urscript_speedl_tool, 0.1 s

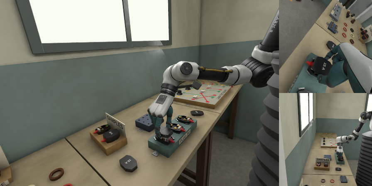R 65 299 450, 0 100 0, -71 0 -70, 27, tips 15 18 124, 16 75 125, 6 45 63, -10 42 56, -22 42 51. Base. Camera 375, -3 30 95, 100 9 0

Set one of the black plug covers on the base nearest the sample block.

speedl(in_tool([0.006, 0.003, 0.013, -0.01, 0.00, 0.17]), a=5)
rq_move(224)
set_thumb([0.000, 0.000, 0.000])
set_index([0.000, 0.000, 0.000])
set_middle([0.000, 0.000, 0.000])
set_ring([0.000, 0.000, 0.000])
set_little([0.000, 0.000, 0.000])
set_base([0.000, 0.000, 0.00])
